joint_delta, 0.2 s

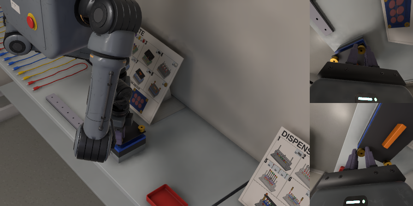R joints -25 15 -49 109 51 -78 51, 164 -91 116, 0 0 -100, 78 62 0, 24. L joints -9 11 -34 99 -43 -84 -48, 264 59 115, 0 0 -100, 81 -58 0, 24. Torso joints 729. Base. Camera -609 -1149 1381, 51 58 -64, 77 -63 4

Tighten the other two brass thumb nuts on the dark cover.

R472424547484623536594494 L533503492479364512356495 B500500500
